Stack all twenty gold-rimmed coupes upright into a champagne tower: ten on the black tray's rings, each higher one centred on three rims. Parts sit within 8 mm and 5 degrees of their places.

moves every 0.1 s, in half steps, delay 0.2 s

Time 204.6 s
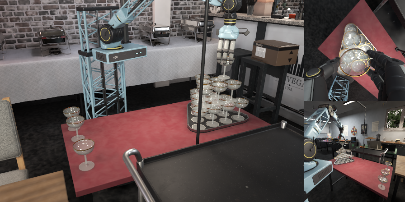C523 R597578588500600500462500407080t500450676i530543679m500553678r470544678e506481653

R500508502492500502500
R500514504492500502500
R500518504494500500500
R498522504496500500500
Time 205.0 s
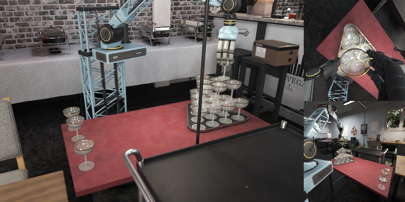C523 R597580588500600497462497407080t500450676i530543679m500553678r470544678e506480654

R498522502
R500518502
R500512500
hold
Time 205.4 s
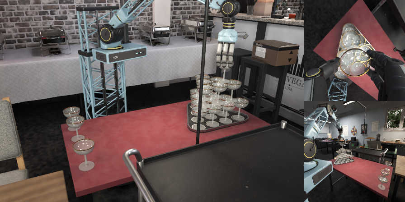C523 R597584589500600495462495408080t500450676i530543679m500553678r470544678e507480656

hold
hold
Rt500492500i500506501m500506500r500506501
hold
Rt500492500i500506500m500506500r500506500
